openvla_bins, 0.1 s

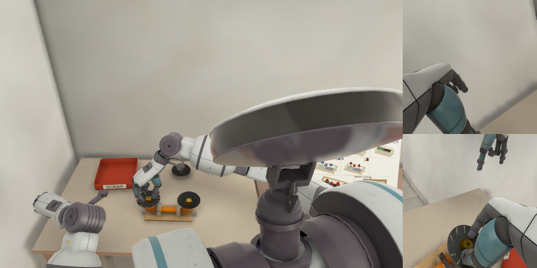R -217 255 1172, -3 83 56, -91 20 -36, 14, tips 21 34 153, 23 82 155, 9 55 93. L -493 267 969, -38 49 78, 85 52 9, 72, tips 21 5 153, 22 -121 154, 8 -54 93. Base. Camera 980, 4 -82 -57

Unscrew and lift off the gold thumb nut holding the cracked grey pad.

128 128 128 127 140 136 31 128 128 128 128 128 128 128 128 128 128 128 128 128 128 128 154 128 128 128 128 128 128 128 128 128 128 128 128
